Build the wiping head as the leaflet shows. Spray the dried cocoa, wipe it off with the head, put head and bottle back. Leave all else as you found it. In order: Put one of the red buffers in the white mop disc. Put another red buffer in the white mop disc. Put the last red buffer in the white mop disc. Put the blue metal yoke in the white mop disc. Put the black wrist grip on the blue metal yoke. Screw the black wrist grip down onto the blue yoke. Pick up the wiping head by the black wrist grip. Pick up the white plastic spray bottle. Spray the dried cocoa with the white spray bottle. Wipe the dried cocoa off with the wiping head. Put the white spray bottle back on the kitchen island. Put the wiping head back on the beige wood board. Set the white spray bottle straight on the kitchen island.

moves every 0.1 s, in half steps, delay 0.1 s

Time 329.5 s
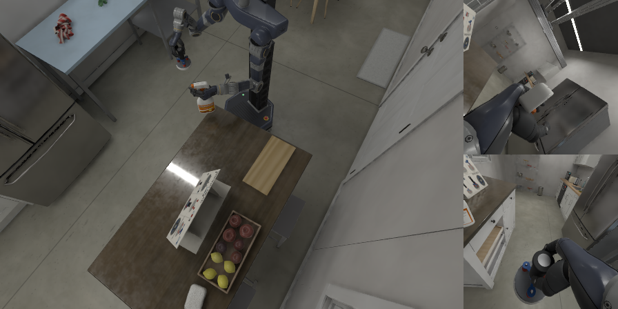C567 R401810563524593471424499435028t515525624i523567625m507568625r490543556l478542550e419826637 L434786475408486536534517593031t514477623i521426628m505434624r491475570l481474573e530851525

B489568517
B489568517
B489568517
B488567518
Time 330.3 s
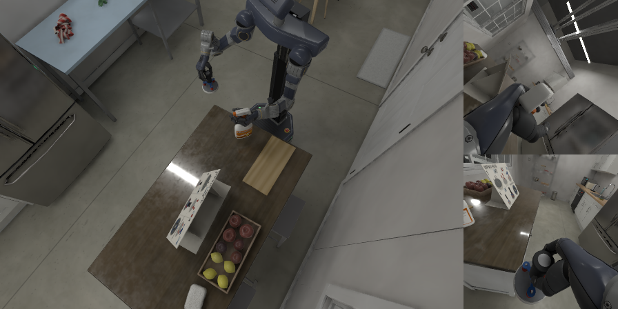C567 R450810511526593474431499428028t515525624i523567625m507568625r490543556l478542550e460826588 L492786428405486527524517596031t514477623i521426628m505434624r491475570l481474573e581850488

Rt505541482i498480493 L499496504 B492550513
B492544511
B494538510
B495531508
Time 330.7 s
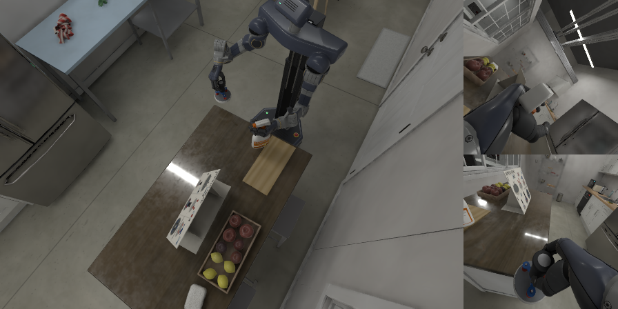C567 R470810494527593475434499425028t515525624i524567625m507568625r490543556l478542550e475826572 L515786412404486523521517596031t514477623i521426628m505434624r491475570l481474573e600850476

B496524506
B497517504
B499509502
hold
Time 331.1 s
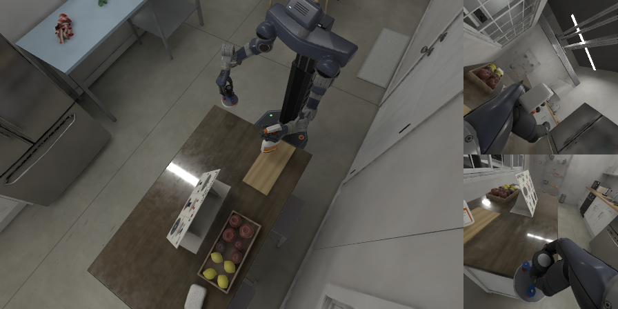C567 R479810486528593475435499424028t515525624i524567625m507568625r490543556l478542550e481826566 L525786405403486521519517597031t514477623i521426628m505434624r491475570l481474573e607850472

hold
Rt506541482
hold
hold
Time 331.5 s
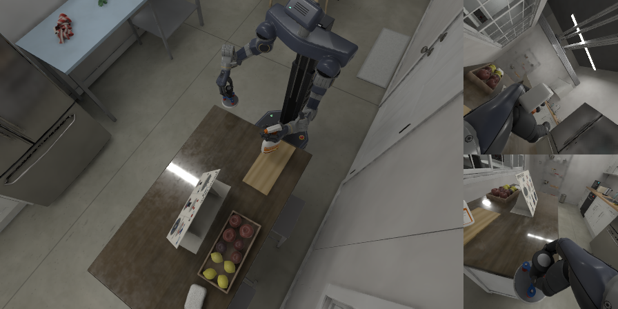C567 R478810487528593475435499424028t516525624i524567625m507567625r490543556l478542550e481826566 L524786406403486521519517597031t514477623i521426628m505434624r491475570l481474573e607850472

hold
hold
hold
hold
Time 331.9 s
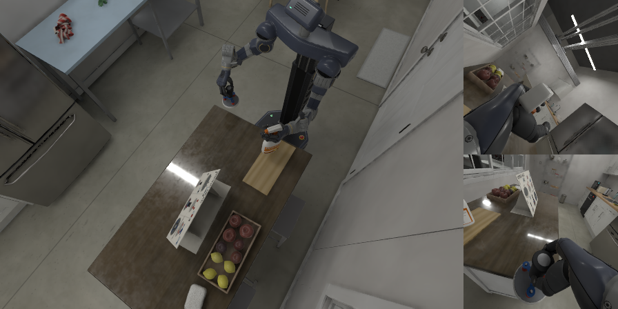C567 R478810486528593475435499424028t516525624i524567625m507567625r490543556l478542550e481826566 L525786405403486521519517597031t514477623i521426628m505434624r491475570l481474573e607850472

hold
hold
L473498508498510498500
L438502514501518496500
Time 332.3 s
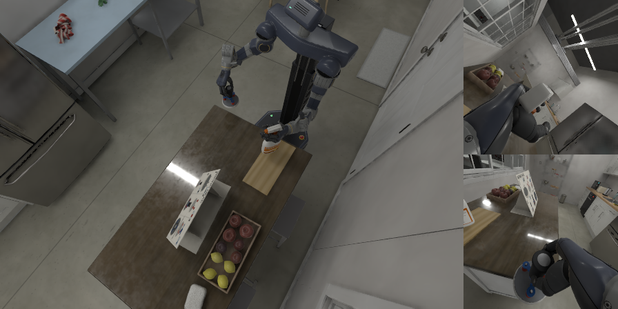C567 R478810487528593475435499424028t516525624i524567625m507567625r490543556l478542550e481826566 L522786406404486524522517596031t514477623i521427628m505434624r491475570l481474572e606850470

L415504517500524498500
L409506518500526498500
L406504519498528498500
L408504520498528498500
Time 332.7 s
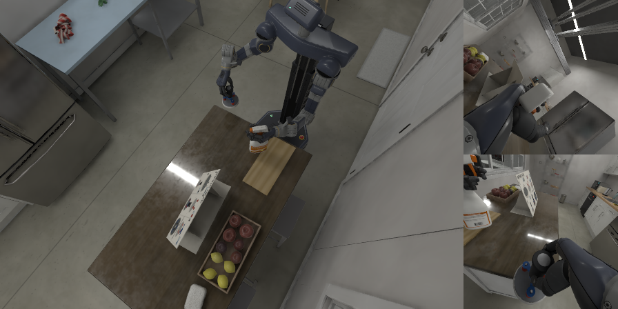C567 R478810486528593475435499424028t516525624i524567625m507567625r490543556l478542550e481826566 L502788410411486543540517590031t514477623i521427628m505434624r491475570l481474572e599847460

L408504520501526496500
L406504519501526496500
L406504521498528498500
L408506520498526498500
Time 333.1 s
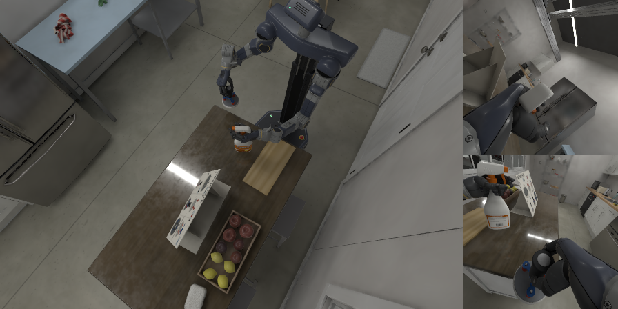C567 R478810486528593475435499424028t516525624i524567625m507567625r490543556l478542550e481826566 L481790415422486561559516579031t514477623i521427628m505434624r491475570l481474572e587840450

L417512517498524498500
L431522515498520498500
L460536511498512498500
L487544504
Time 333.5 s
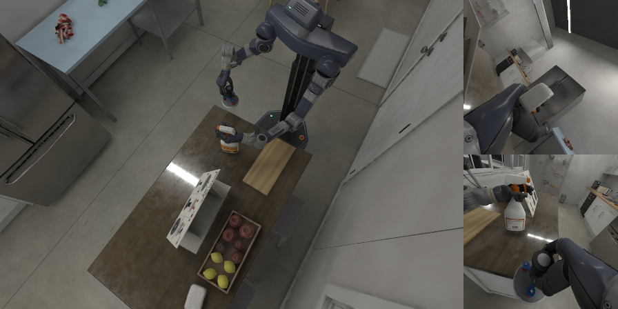C567 R478810487528593475435499424028t516525624i524567625m507567625r490543556l478542550e481826566 L465796418432485572570516569031t514477623i521427628m505434624r491475570l481474572e576833446

L502538500
L506524501
L504510503
hold
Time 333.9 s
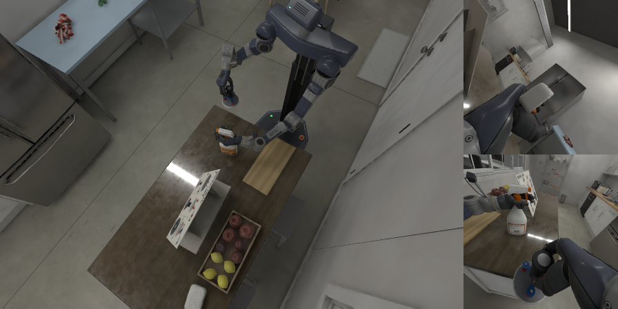C567 R478810487528593475435499424028t516525624i524567625m507567625r490543556l478542550e481826566 L465802418432486572570516570031t514477623i521427628m505434624r491475570l481474572e576834448

hold
L505502497
L505502497500500498500
hold
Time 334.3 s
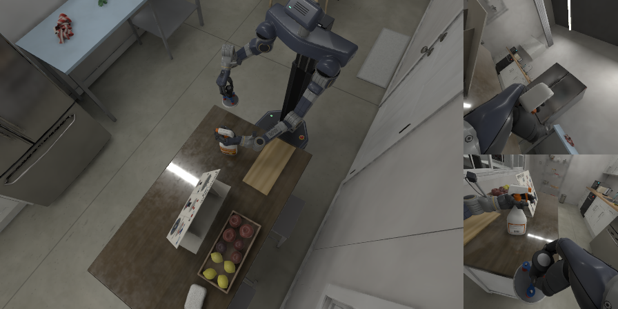C567 R478810487528593475435499424028t516525624i524567625m507567625r490543556l478542550e481826566 L465802418432487572570516569031t515477623i522427628m505434624r491475570l481474572e576834448

hold
L506504499502500502500i500506499l502500498
Li500502500r500499500l501500499
Lt500501500i500499500m500499500l500499500
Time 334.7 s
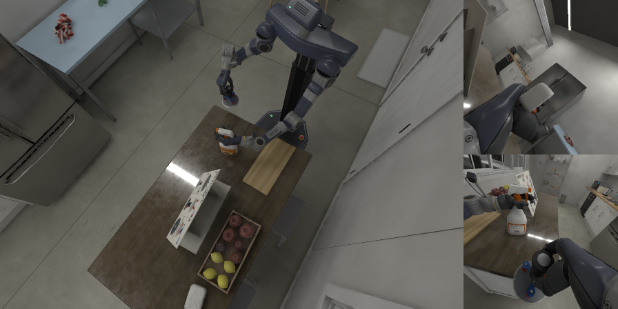C567 R478810487528593475435499424028t516525624i524567625m507567625r490543556l478542550e481826566 L465802418432486572570516569031t515477623i522426628m505434624r491475570l481474573e576834448

Lt500503500i500498500m500498500r499498501l499499501
Lt500504500i500498499m500496500
Lt500505500i500497499m500495500r499497502l499499501
Lt501514501i499488498m500489501r498473536l496476527
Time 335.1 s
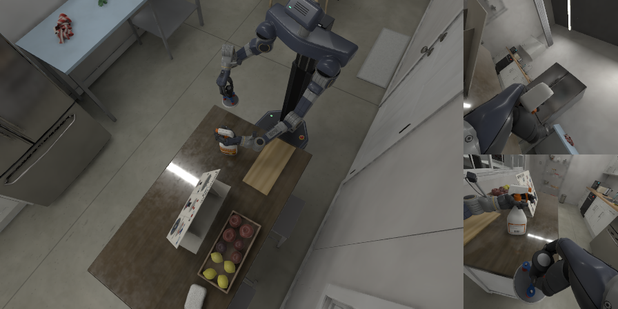C567 R478810487528593475435499424028t516525624i524567625m507567625r490543556l478542550e481826566 L465803418432487572570516569039t514480623i522422627m505431624r491474572l480473575e576834448

Lt501525500i498486498m500485502r497447547l493445536
L504500501502500502500t502528500i499477497m500479502r496432539l492434524
Lt501517500i500479498m499474501r499444516l495451502
L504496503t500509499i501487499m499479500r500477504l500480495
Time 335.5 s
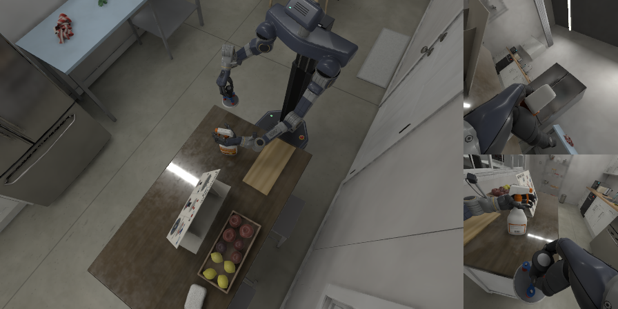C567 R478810487528593475435499424028t516525624i524567625m507567625r490543556l478542550e481826566 L465803418432486572570516569092t516509624i521398624m505407627r487407622l472408608e576834448

Lt499503499i500496500m499487499r501489500l501490495
Lm500495499r500494499l500493497
L506500499l500494497
L517504490l500498499
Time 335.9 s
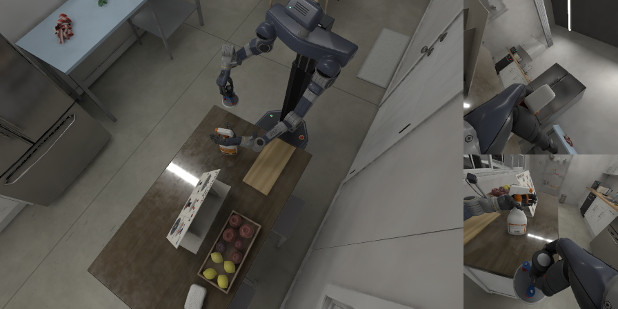C567 R478810487528593475435499424028t516525624i524567625m507567625r490543556l478542550e481826566 L465803418432486572570516569096t515512623i521395624m504394626r488395622l472397603e576834448

L534510476l500499499
L553510455r500499500
L568508433
L577508422l500499500
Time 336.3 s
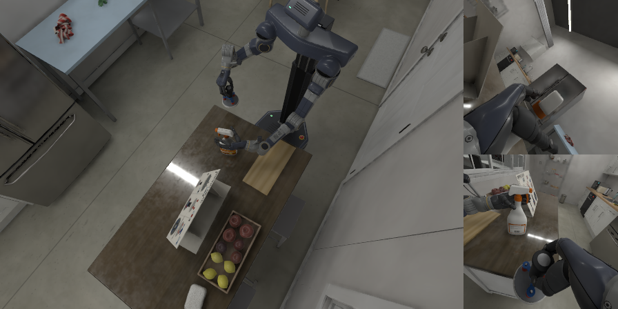C567 R478810487528593475435499424028t516525624i524567625m507567625r490543556l478542550e481826566 L476806408432486572570516569096t515512623i521395625m504394626r488393621l472396602e581835445

L581508424496498499500e531494464
L588518443481488493500
L594526462466478485500
L594514477459472478500
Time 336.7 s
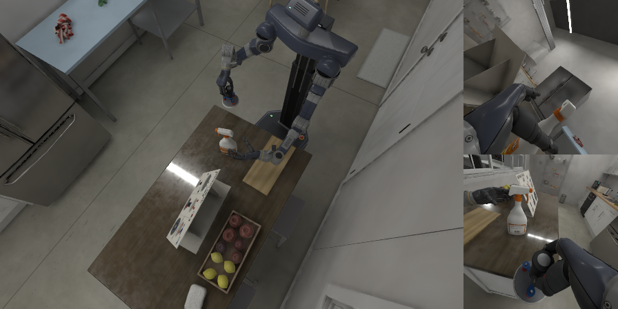C567 R478810486528593475435499424028t516525624i524567625m507567625r490543556l478542550e481826566 L494811395425499566565522573096t515512623i521395625m504394626r488393622l472395602e591838443

L592492480455470472500
L577466482459470464500
L561442484465468461500
L534418490474468456500
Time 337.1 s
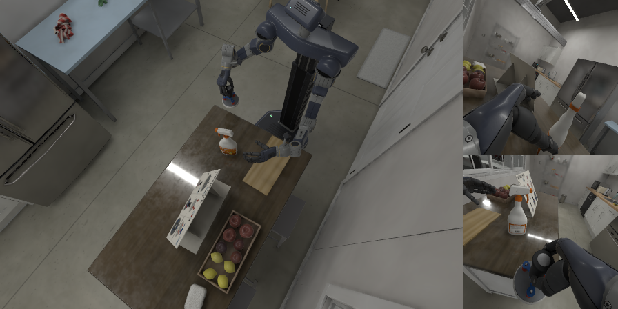C567 R478810487528593475435499424028t516525624i524567625m507567625r490543556l478542550e481826566 L511806390417538541553530579096t515512623i521395625m504394626r488393622l472395602e600841444

L506406499480468451500
Rt506541482 L474404513487468450500
L446410527495468451500
L424426540500470454500
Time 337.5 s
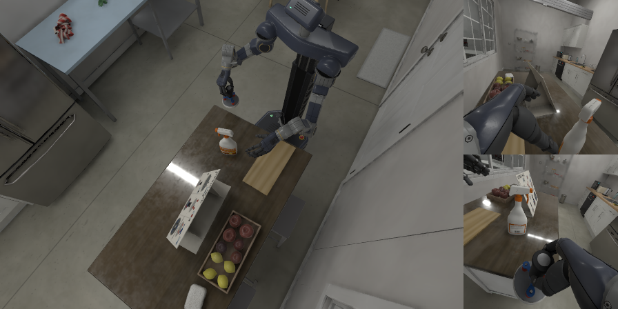C567 R478810486528593475435499424028t517524624i524567625m507567625r490543556l478542550e481826566 L507787391431570517542519589096t515512623i521395625m504394626r488393622l472395602e590823425

L413442549503472460500
L415458549506476469500
L421472546506482473500
L434484539505486478500
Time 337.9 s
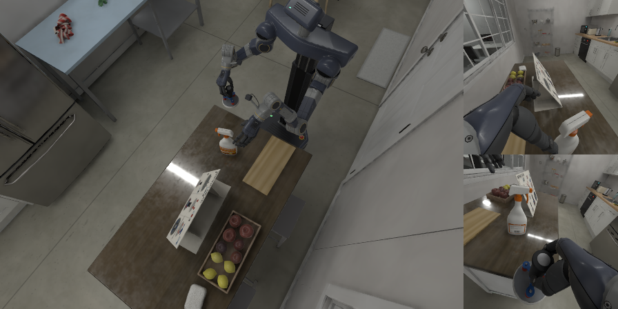C567 R478810487528593475435499424028t517524624i524567625m507567625r490543556l478542550e481826566 L488778401450586510529506596096t515512623i521395625m504394626r488393622l472395602e569799423

L447488533504490484500
L460492525504492488500
L473494519503494492500
L488496511
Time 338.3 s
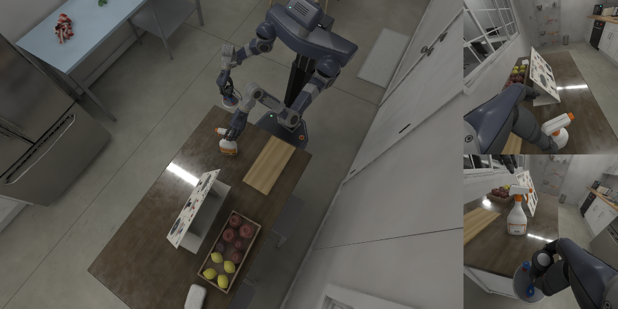C567 R478810487528593475435499424028t517524624i524567625m507567625r490543556l478542550e481826566 L478776406458590510522500598096t515512623i521395625m504394626r488393622l472395602e559789428

L500498502500500500500
hold
L504498501
hold
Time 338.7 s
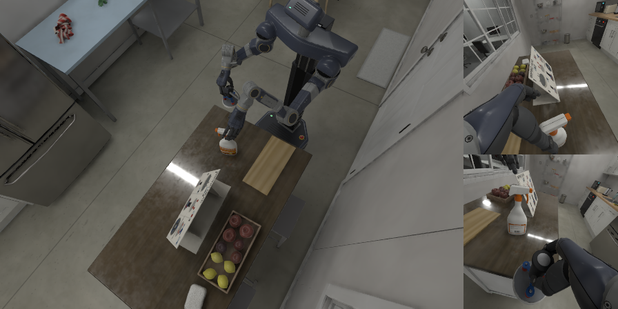C567 R478810487528593475435499424028t517524624i524567625m507567625r490543556l478542550e481826566 L478776407458590510522500598096t515512623i521395625m504394626r488393622l472395602e558788428

hold
Lm500501500
Li498499499m500517499r500508501l500502501
Li496499499m500544487r500538497l501520507
Li495498499m501556463r502563471l505552498
Rt503541482m498480492 Lm502540455r502554450l507562472
